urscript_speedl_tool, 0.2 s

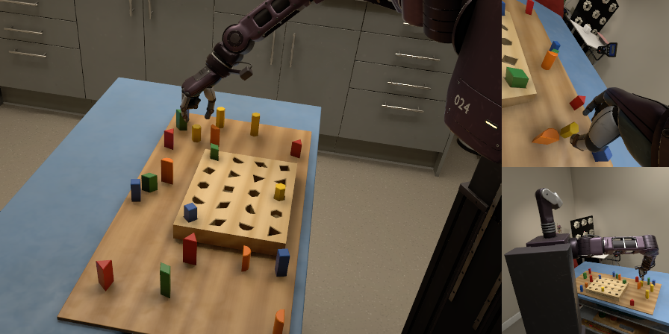R -77 599 1042, 0 100 0, -93 0 -36, 23, tips 13 14 104, 13 64 105, 5 37 62, -9 34 55, -18 33 49. Base. Camera 675, 5 58 82, 100 -8 0

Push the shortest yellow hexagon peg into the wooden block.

speedl(in_tool([-0.012, 0.001, 0.020, 0.00, 0.00, 0.00]), a=5)
rq_move(181)
set_thumb([0.000, 0.000, 0.000])
set_index([0.000, 0.000, 0.000])
set_middle([0.000, 0.000, 0.000])
set_ring([0.000, 0.000, 0.000])
set_little([0.000, 0.000, 0.000])
set_base([0.000, 0.000, 0.00])
